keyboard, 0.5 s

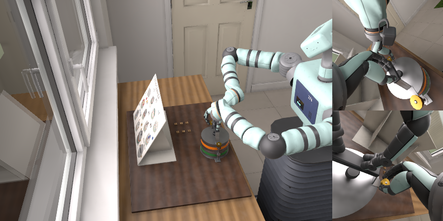R 191 1027 1235, 0 100 0, -94 0 33, 19, tips 13 24 104, 20 53 105, 5 58 106. L 201 976 1146, 0 100 1, 9 1 -100, 22, tips 12 -22 105, 20 -57 106, 5 -55 106. Base. Camera 1954, -3 61 80, 100 4 0

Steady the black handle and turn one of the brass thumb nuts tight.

R> d1 w3 q25 z11 thumb -1 -6 0 index 0 9 0 middle 0 5 -1 L> x2 thumb 1 -2 1 index 0 3 0 middle 0 3 0
